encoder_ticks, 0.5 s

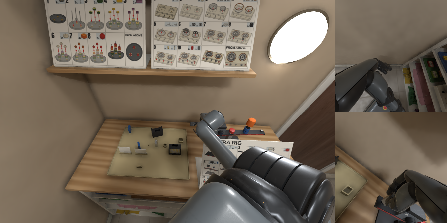R joints -27 23 17 125 0 -72 40, 363 -532 1085, 1 -11 -99, 68 -73 9, 9, tips 17 33 123, 24 57 124, 6 60 125, -14 43 57. L joints -28 6 9 74 61 -34 19, 245 303 725, 26 -76 -60, -49 -64 59, 96, tips 17 13 122, 29 -106 123, 6 -107 125, -18 -107 121. Torso joints 893. Base. Head -40 42. Camera 114 -53 1655, 57 -48 -67, -64 -77 0
1741,2310,2237,3465,2053,1232,2506,9,17,33,123,24,57,124,6,60,125,-14,43,57,1733,2121,2153,2889,2743,1656,2269,96,17,13,122,29,-106,123,6,-107,125,-18,-107,121,893,0,0,2048,1594,2525

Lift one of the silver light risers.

1736,2309,2239,3471,2053,1231,2505,0,16,42,121,25,56,124,6,52,121,-14,43,57,1733,2121,2153,2889,2743,1656,2270,96,17,13,122,29,-106,123,6,-107,125,-18,-107,121,894,0,0,2048,1594,2525
